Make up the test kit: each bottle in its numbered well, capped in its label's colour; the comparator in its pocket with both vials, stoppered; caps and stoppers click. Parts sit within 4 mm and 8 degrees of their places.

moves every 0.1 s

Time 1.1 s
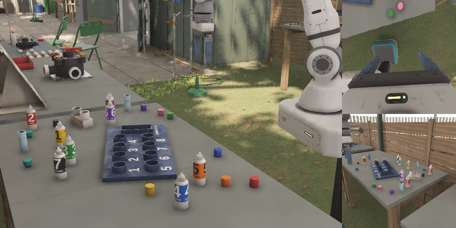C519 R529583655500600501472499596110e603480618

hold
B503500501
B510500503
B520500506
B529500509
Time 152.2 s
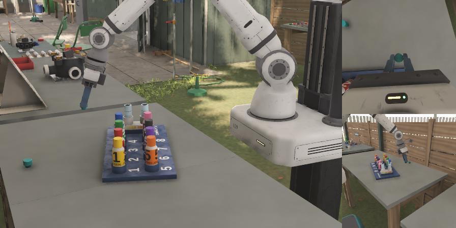C519 R429610595468595497489500599023e519499594

R552484501
R553485501
R553486501
R551491502
R545496502
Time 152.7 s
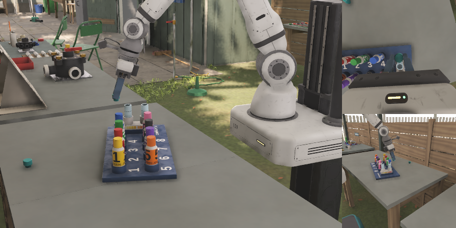C519 R456604596468595497489500599023e541486594

R532503501
R518508501
R506507500
hold
hold
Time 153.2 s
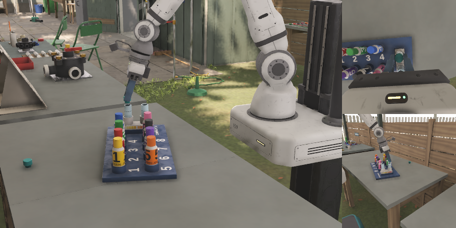C519 R462606596469595497489500599023e546484594

hold
R500503501
R501507501
R501509501499501500500
R500510500
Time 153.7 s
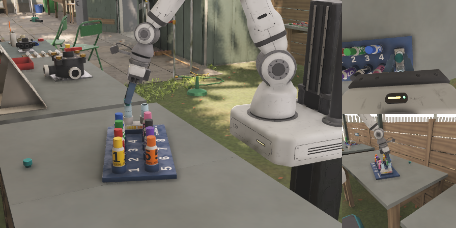C519 R463608597469595496490500599023e544484594

R500511500
R500510500
R500512500
R500514500
hold
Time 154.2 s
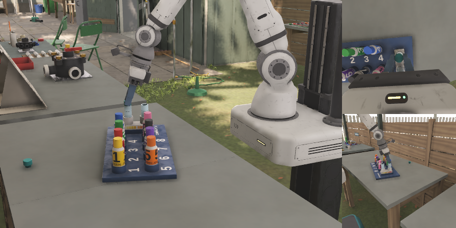C519 R462610597467594496490500599024e543485594

R500513499
hold
hold
R500507500
R500503500500500498513
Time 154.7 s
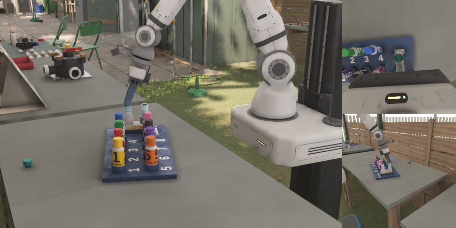C519 R462610597468595496490500599023e543485594

R500501499
hold
R500499500
R500497500
R500492500
